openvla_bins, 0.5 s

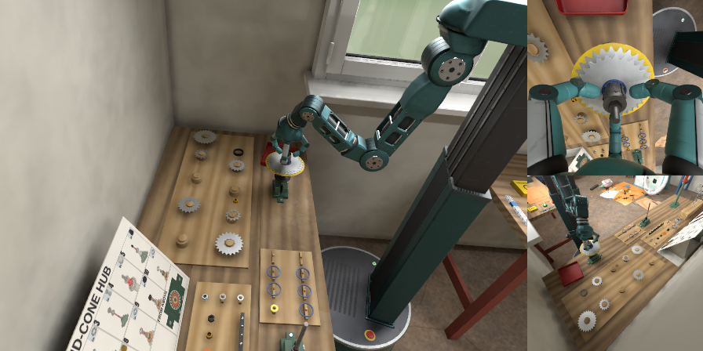R 82 -64 1219, -6 76 65, 72 48 -50, 47, tips 0 -32 136, 27 16 136, -27 16 136. Base. Camera 914, 11 -74 -66

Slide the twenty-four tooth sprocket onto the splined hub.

130 115 116 130 121 136 135 128 113 141 140 136 141 116 136 141 128 128 128
